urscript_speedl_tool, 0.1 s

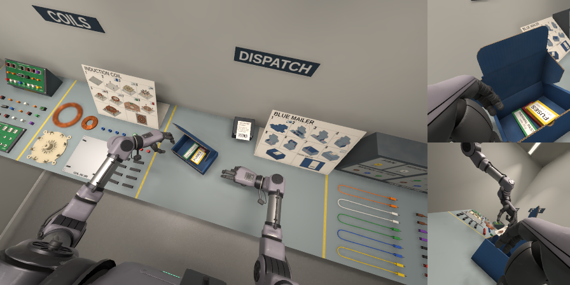R 81 841 134, -55 81 20, -76 -59 29, 72, tips 15 3 125, 24 90 126, 5 90 125, -11 40 66, -27 38 60. L -233 776 280, 38 92 -9, -66 20 -73, 49, tips 15 -15 124, 23 -79 126, 5 -79 125, -11 -40 66, -27 -37 59. Base. Camera 1788, 0 93 36, 100 0 0

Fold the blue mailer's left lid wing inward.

speedl(in_tool([0.000, 0.000, 0.000, 0.00, 0.00, 0.00]), a=5) # right
rq_move(64) # right
set_thumb([0.000, 0.000, 0.000]) # right
set_index([0.000, 0.000, 0.000]) # right
set_middle([0.000, 0.000, 0.000]) # right
set_ring([0.000, 0.000, 0.000]) # right
set_little([0.000, 0.000, 0.000]) # right
speedl(in_tool([0.069, -0.003, 0.094, -0.15, -0.63, -0.20]), a=5) # left
rq_move(135) # left
set_thumb([0.000, -0.015, 0.001]) # left
set_index([0.000, 0.000, 0.000]) # left
set_middle([0.000, 0.000, 0.000]) # left
set_ring([0.000, 0.000, 0.000]) # left
set_little([0.000, 0.000, 0.000]) # left
set_base([0.000, 0.000, 0.00])
